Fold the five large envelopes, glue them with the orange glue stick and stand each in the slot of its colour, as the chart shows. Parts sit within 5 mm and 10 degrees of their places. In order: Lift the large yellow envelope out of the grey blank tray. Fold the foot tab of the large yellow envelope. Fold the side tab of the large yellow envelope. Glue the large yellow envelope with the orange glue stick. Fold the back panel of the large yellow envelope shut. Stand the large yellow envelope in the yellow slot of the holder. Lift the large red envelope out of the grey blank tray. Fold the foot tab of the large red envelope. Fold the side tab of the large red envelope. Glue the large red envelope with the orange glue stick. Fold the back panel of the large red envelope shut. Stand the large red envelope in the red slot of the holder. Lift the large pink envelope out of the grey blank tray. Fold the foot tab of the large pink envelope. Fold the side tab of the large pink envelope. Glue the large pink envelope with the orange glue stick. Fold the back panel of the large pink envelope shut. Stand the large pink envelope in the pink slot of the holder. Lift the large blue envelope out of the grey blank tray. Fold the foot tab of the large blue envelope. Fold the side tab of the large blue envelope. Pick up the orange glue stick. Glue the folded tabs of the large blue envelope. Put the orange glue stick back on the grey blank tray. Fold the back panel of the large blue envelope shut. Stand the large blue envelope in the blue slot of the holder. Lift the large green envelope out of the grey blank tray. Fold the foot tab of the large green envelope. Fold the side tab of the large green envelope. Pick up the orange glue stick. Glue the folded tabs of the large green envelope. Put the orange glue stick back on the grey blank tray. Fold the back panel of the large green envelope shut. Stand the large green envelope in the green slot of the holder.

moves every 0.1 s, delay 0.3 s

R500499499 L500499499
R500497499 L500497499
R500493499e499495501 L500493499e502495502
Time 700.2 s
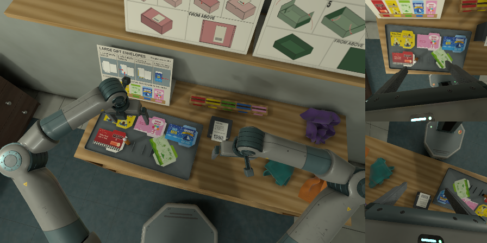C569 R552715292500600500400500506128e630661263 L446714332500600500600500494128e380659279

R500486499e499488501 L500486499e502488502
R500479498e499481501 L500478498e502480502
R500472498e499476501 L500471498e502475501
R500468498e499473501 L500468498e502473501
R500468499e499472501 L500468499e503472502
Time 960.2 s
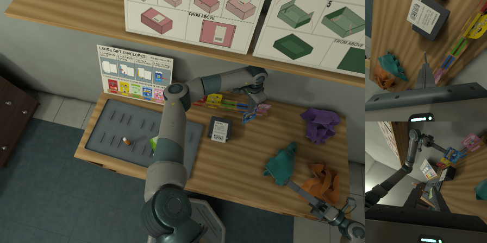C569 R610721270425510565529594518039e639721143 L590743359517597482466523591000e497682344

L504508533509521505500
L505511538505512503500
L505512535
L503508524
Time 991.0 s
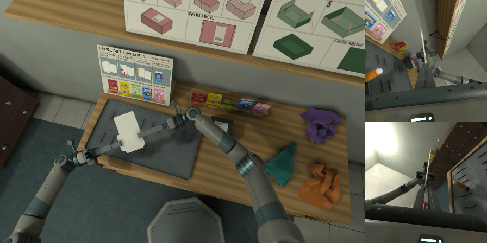C569 R452728319407511465498594534011e576722284 L432729311593489534502406466000e362707208

R513527468500500500500
R493523469
R472516472
R466506478
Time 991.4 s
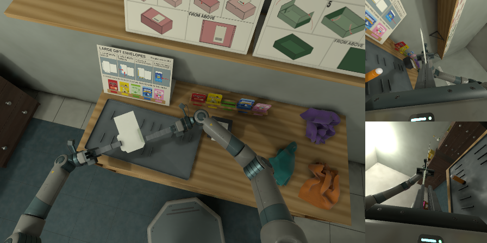C569 R461731316407511465499594534011e586725279 L433729311593489534502406466000e362707208

R475495485
R488487492
R497482495
R500483497
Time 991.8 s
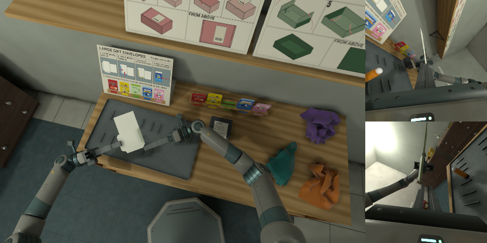C569 R456738306407511465499594534011e584730275 L432729311593489534502406466000e362707208

R500488497
R499493501
R498497505
R497497510
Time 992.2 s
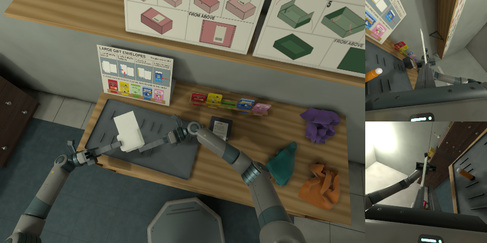C569 R453733304407511465499594534011e583729276 L433729311593489534501406466000e362708208

R496497512
R497497511
hold
hold
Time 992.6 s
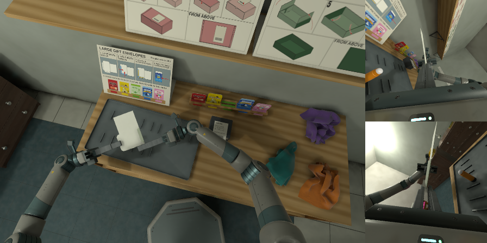C569 R452732306407511465499594534011e582728277 L432729311593489535502406466000e362708208

R501499500
R501499500500500500488
hold
hold
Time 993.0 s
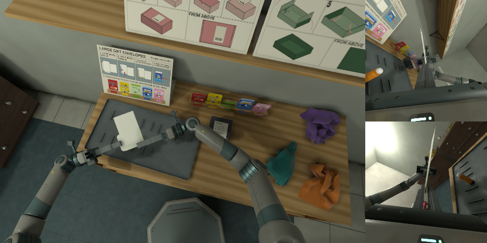C569 R451731309407511465499594534011e580727278 L432730311593489535502406466000e362707208

hold
hold
hold
hold
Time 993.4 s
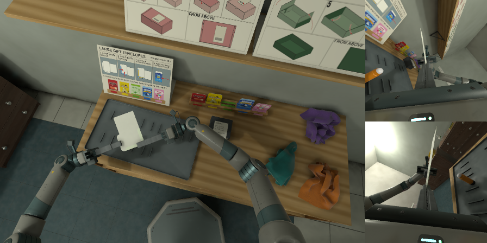C569 R450731309407511465498594534001e580727279 L432730311593490535502406466000e362707208

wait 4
R501501499500501499500
hold
hold
hold
R501501500500501499514
hold
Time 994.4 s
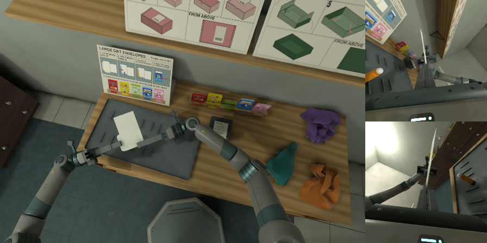C569 R450731309407510465498594533001e579727278 L432730311593490534502406466000e362707208

hold
hold
R513497503
R533493510
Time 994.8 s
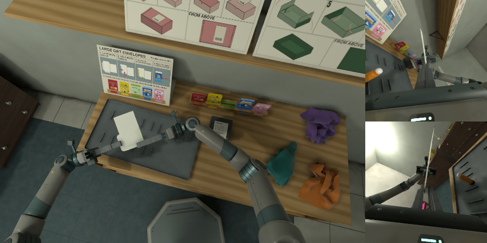C569 R450732309407511466499594533014e580727278 L432729311593489534502406466000e362707208

R543498518505500501508
R539509523512501503500
R520526524523501505522
R498542525533502507500
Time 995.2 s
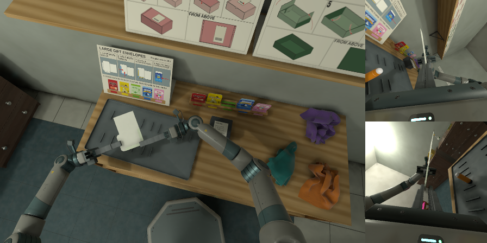C569 R456731311407511466499594534014e582727278 L432729311593489534502406466000e362707208

R480552524541502508535
R469555521545501507500
R464554517547501506508
R460552513548500504500
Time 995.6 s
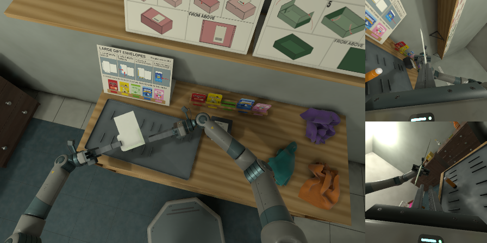C569 R461740319406514470494582557032e585727277 L433729311593489534502406466000e362707208

R455550509548499503500
R451546505548498502500
R457537502540498501500
R473522500526499500500
